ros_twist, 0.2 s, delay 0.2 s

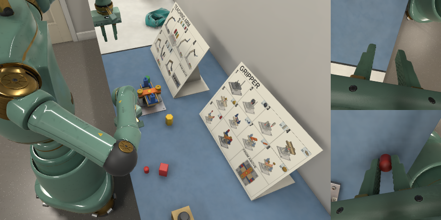R 358 -169 21, -1 -1 -100, -83 -56 1, 19. L 373 174 259, 0 1 -100, -100 0 0, 33. Base. Camera 316 -755 847, 20 61 -77, 95 -31 0

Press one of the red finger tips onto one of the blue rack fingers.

right_twist: {linear: {x: 0.003, y: 0.000, z: 0.109}, angular: {x: 0.00, y: 0.00, z: 0.00}}
right_gripper: {position: 0.010}
left_twist: {linear: {x: 0.000, y: 0.000, z: 0.000}, angular: {x: 0.00, y: 0.00, z: 0.00}}
left_gripper: {position: 0.033}
cmd_vel: {linear: {x: 0.000, y: 0.000}, angular: {z: 0.00}}
